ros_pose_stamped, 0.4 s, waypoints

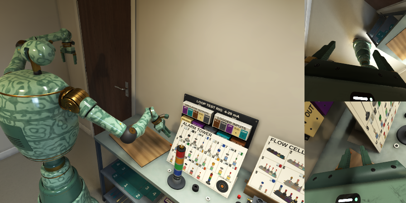R 445 -622 150, 20 -63 -75, -95 -32 2, 29. L 518 287 507, 0 0 -100, 0 -100 0, 110. Base. Camera -561 -900 943, 82 34 -46, 40 -91 4
right_pose: {position: {x: 0.4451, y: -0.6216, z: 0.1495}, orientation: {x: 0.760, y: -0.544, z: 0.283, w: 0.214}}
right_gripper: {position: 0.0288}
left_pose: {position: {x: 0.5178, y: 0.2865, z: 0.5070}, orientation: {x: -1.000, y: 0.000, z: -0.002, w: 0.001}}
left_gripper: {position: 0.1100}
base: {forward: 0.0000, left: 0.0000, turn_left: 0.000}

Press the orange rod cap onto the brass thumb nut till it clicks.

right_pose: {position: {x: 0.4895, y: -0.6270, z: 0.0819}, orientation: {x: 0.772, y: -0.524, z: 0.292, w: 0.208}}
left_pose: {position: {x: 0.5179, y: 0.2865, z: 0.5070}, orientation: {x: -1.000, y: 0.000, z: -0.001, w: 0.001}}
base: {forward: 0.0000, left: 0.0001, turn_left: 0.000}
